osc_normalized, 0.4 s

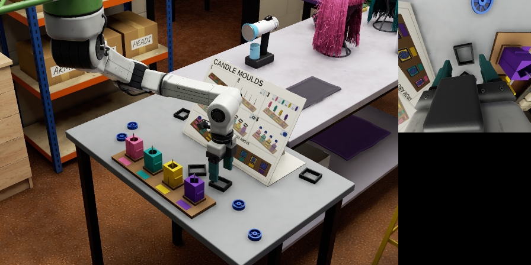R 681 -164 916, 0 0 -100, -98 -20 0, 67. Base. Camera -291 -1131 1944, 57 62 -54, 74 -67 0

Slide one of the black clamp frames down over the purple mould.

[0.004, 0.000, -0.179, 0.000, 0.000, 0.000, -0.42, 0.000, 0.000, 0.000]
